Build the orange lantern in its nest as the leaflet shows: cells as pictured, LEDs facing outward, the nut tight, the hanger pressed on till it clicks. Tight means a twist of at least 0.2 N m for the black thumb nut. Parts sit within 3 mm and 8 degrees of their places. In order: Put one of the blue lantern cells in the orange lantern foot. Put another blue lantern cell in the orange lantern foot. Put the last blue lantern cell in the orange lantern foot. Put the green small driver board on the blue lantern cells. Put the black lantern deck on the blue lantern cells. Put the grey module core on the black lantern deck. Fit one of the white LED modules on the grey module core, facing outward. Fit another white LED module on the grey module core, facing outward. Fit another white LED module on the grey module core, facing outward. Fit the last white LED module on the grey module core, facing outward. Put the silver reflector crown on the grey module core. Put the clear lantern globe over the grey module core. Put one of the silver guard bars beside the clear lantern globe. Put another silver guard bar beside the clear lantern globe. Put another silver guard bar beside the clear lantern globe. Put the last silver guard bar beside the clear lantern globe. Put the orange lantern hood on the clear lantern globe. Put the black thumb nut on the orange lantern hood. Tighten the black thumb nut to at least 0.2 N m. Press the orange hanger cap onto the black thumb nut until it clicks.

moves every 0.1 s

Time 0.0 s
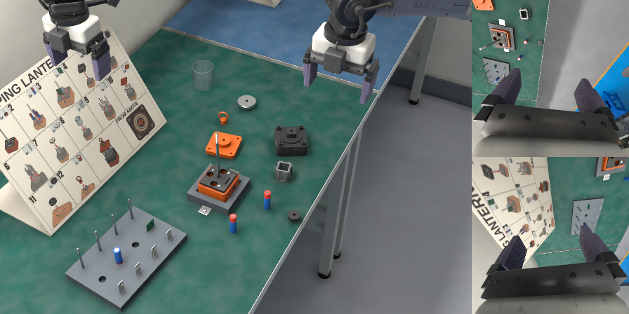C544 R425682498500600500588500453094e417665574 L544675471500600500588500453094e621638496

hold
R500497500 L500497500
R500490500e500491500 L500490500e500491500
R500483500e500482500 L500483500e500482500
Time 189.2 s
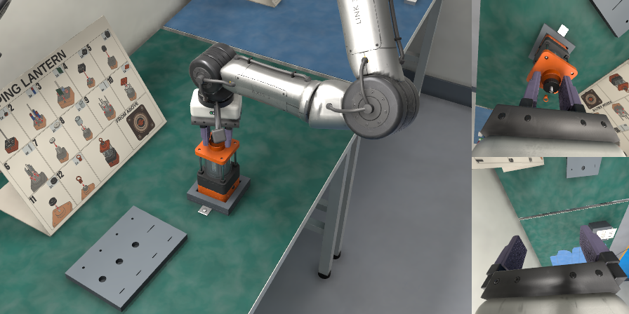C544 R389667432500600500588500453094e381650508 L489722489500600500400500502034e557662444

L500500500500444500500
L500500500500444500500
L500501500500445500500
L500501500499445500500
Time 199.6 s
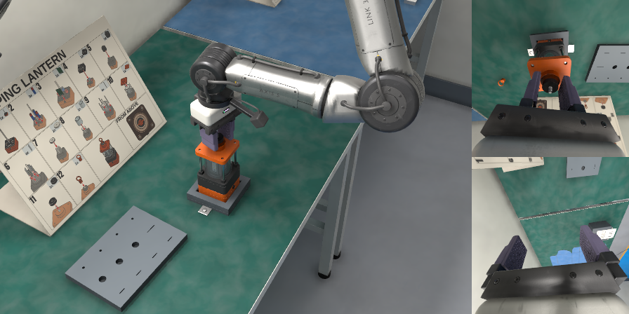C544 R389667432500600500588500453094e381650508 L489722489500600500430501428034e566670460

L500500500499443500500
L500500500500443500500
L499500500500443500500
L500500500500443500500
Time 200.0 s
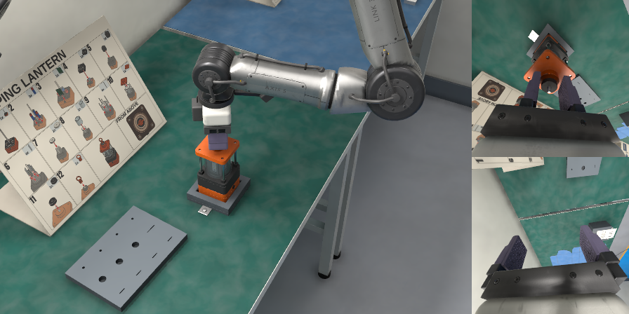C544 R389667432500600500588500453094e381650508 L489722488500600500514500401034e570675475

L500501501499443500500
L500500500499444500500
L500500500499443500500
L500500500500443500500
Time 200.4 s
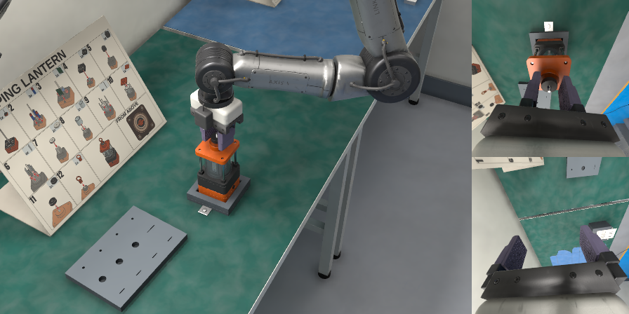C544 R389667432500600500588500453094e381650508 L489722488500600500582500443034e571680494

L500500501500443500500
L499500501499444500500
L499500500499443500500e487501551
L500500500499443500500
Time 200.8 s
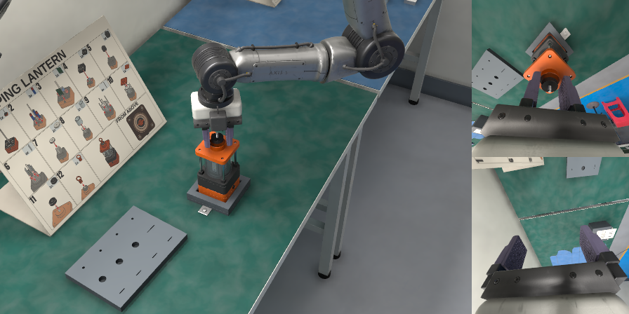C544 R389667432500600500588500453094e381650508 L489722489500600500598500521034e566681515

L500500500500443500500
L499500501500444500500e474495552
L499500500499450500500
L499499499499460500500
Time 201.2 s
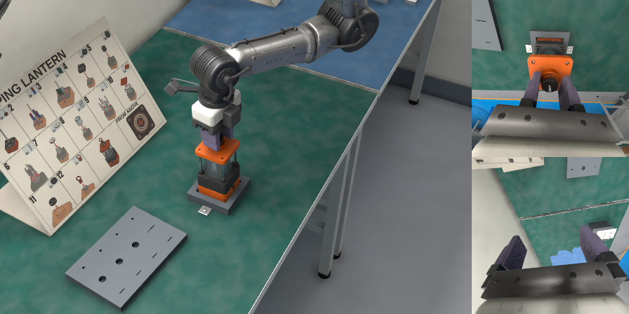C544 R389667432500600500588500453094e381650508 L490722489500600501554499584034e556679536

L500499500499475500466
L499500500499489500500
hold
hold
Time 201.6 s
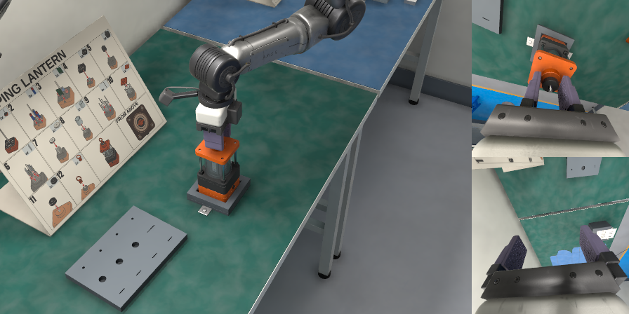C544 R389667432500600500588500453094e381650508 L489722489500600500533500594028e551678542

hold
hold
hold
hold
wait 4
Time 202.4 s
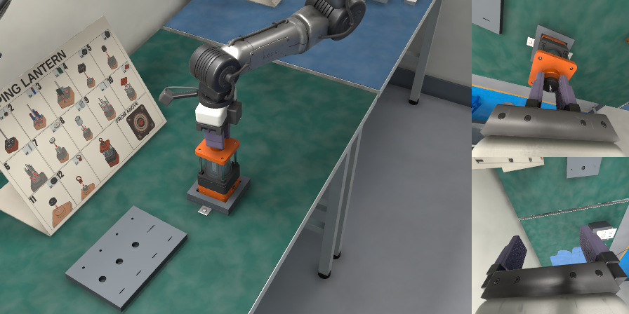C544 R389667432500600500588500453094e381650508 L489722489500600500533500594024e551678542

L500500500500511500500
L500500500500524500500e517506477
L500500500500540500500
L500500500500550500500
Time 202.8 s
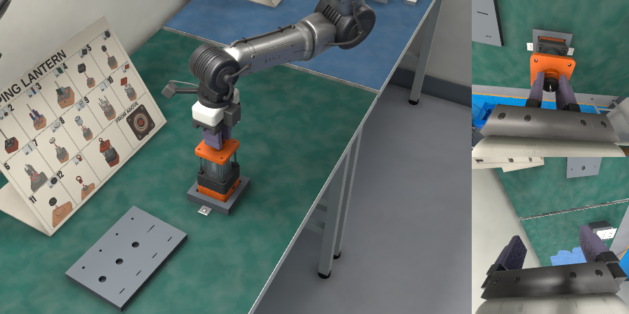C544 R389667432500600500588500453094e381650508 L489722489500600499553500585024e557680534

L500500500501556500500e527506447
L500500500501556500500
L501500500501556500500
L500500500500557500500e515498445
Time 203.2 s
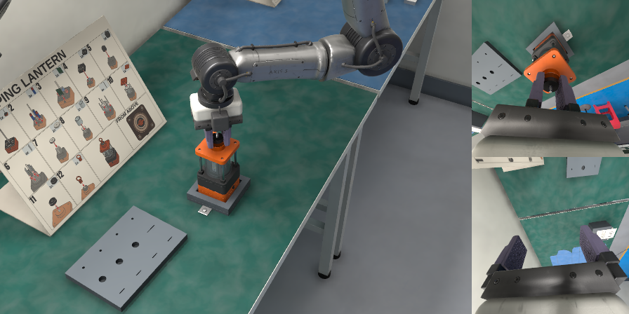C544 R389667432500600500588500453094e381650508 L489722489500600500599500511023e567681513

L500500500500557499500
L501500500500557499500
L501500500500556499500
L501500500500556500500
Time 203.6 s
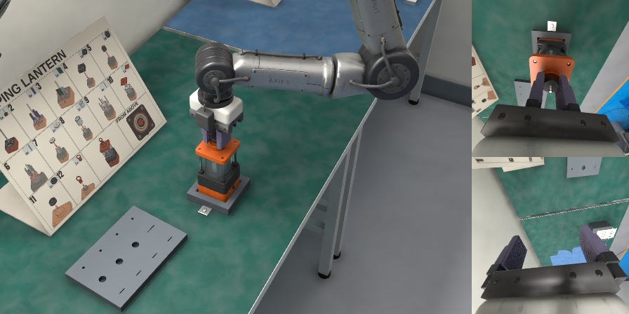C544 R389667432500600500588500453094e381650508 L489722489500600500576500435023e571679491

L501500499500556499500
L500500500500557499500
L500500500500557500500
L500500500500557500500e491487458
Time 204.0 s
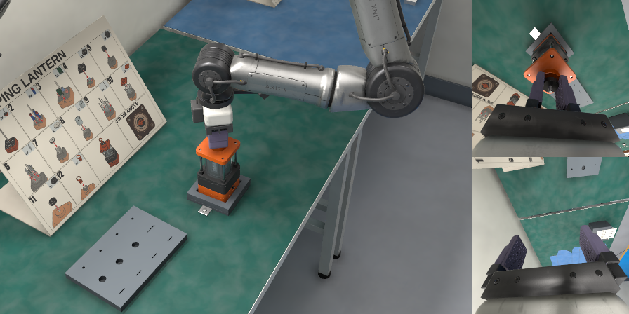C544 R389667432500600500588500453094e381650508 L489722489500600500505500400023e570675474

L500500500500557500500
L500500500500557500500
L500500500500557500500
L500500500500557499500
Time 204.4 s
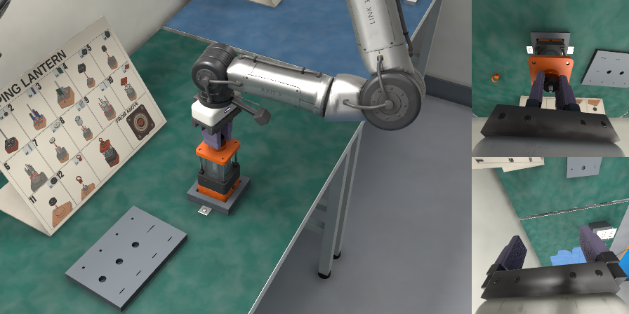C544 R389667432500600500588500453094e381650508 L489722489499600500430499428023e565669458

L500500500500556499500
L500500500500557499500
L500500500500557499500
L500500500500557499500
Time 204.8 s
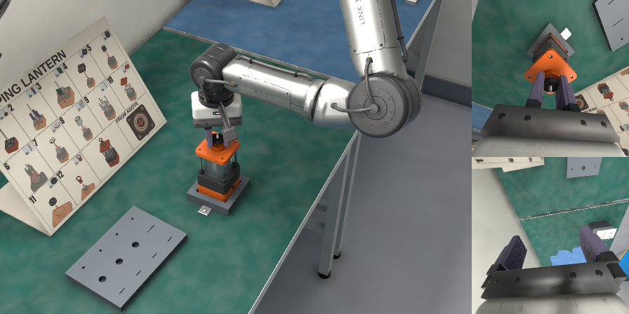C544 R389667432500600500588500453094e381650508 L489722489499600500400499501023e559663447

L500500499500557499500
L500500499500557500500
L500500499499557500500
L499500500499557499500
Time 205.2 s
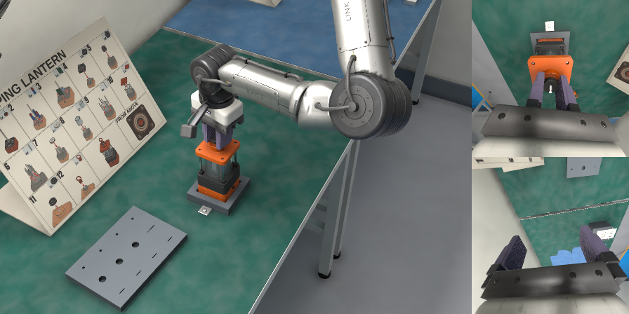C544 R389667432500600500588500453094e381650508 L490722489499600500432499573023e550656436

L499500500499557499500
L499500500500557499500
L500499500500558500500
L500499500500556500500
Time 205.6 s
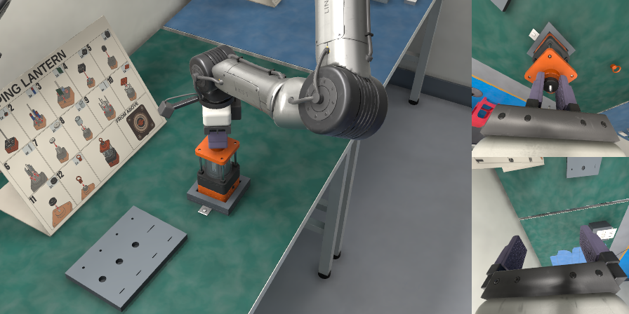C544 R389667432500600500588500453094e381650508 L489722489500600500506500600023e537647428

L499500500500547500500
L499500500500535499500
L499500500500520500500
L499500501500509500500
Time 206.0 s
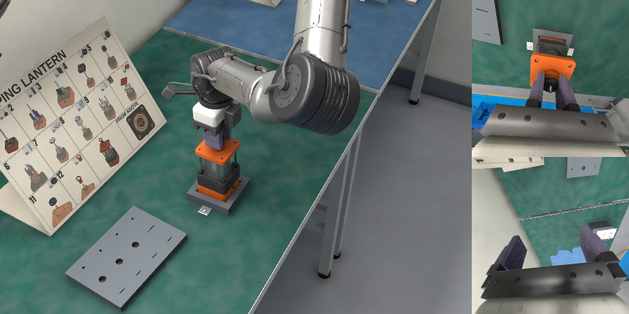C544 R389667432500600500588500453094e381650508 L490722488500600500552500585023e527640424

hold
hold
hold
hold
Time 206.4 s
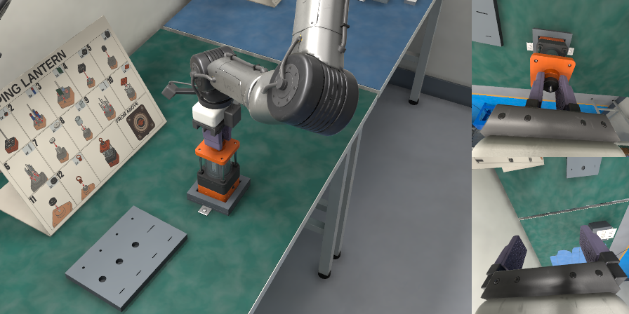C544 R389667432500600500588500453094e381650508 L489722488500600500553500585023e526640424

hold
L499500502
hold
hold
